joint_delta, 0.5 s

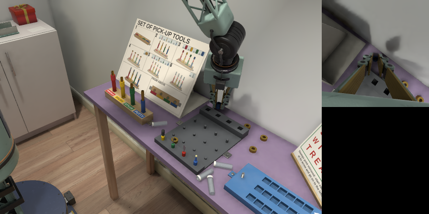R joints 39 56 88 39 34 -102, 822 -489 31, 33 18 -93, 50 -87 1, 18. Torso joints 146. Camera 74 -961 637, 54 59 -59, 74 -67 1

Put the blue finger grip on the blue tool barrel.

R543428571484527457482
